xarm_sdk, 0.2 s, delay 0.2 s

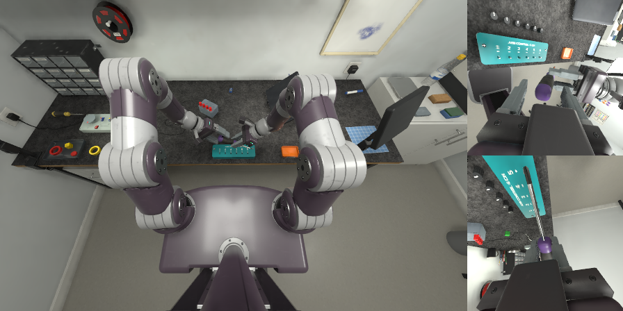R 399 -5 189, 0 70 -71, -100 0 -1, 27. L 401 58 228, 0 -69 -73, 0 -73 69, 69. Base. Head 0 64. Camera 5 -1 855, 44 0 -90, 0 -100 0
right.set_servo_cartesian([398.9, -4.7, 188.5, -179.6, 44.6, -89.7])
right.set_gripper_position(245)
left.set_servo_cartesian([400.8, 58.5, 228.1, 136.6, -0.2, 0.0])
left.set_gripper_position(628)
base.move(0.0, 0.0, 0.0)
head.move(0.0, 64.1)

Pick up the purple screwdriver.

right.set_servo_cartesian([398.8, -4.2, 188.7, -179.6, 44.5, -89.6])
right.set_gripper_position(4)
left.set_servo_cartesian([400.8, 37.7, 208.1, 135.2, -0.2, 0.4])
base.move(0.2, 0.1, 0.0)
